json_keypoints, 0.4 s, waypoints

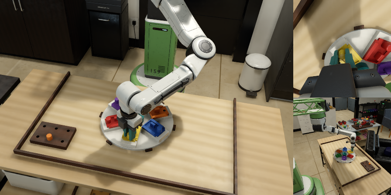R 774 16 69, 0 0 -100, -51 -86 0, 20. Base. Camera 1524 223 986, -73 -14 -67, -21 98 3
{"arm": {"points": [774.0, 16.2, 189.4, 784.7, 33.3, 69.4, 764.2, -1.6, 69.4]}, "base": [0.0, 0.0, 0.000]}

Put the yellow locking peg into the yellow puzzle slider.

{"arm": {"points": [774.1, 15.5, 185.4, 788.5, 39.8, 65.5, 760.4, -8.0, 65.3]}}
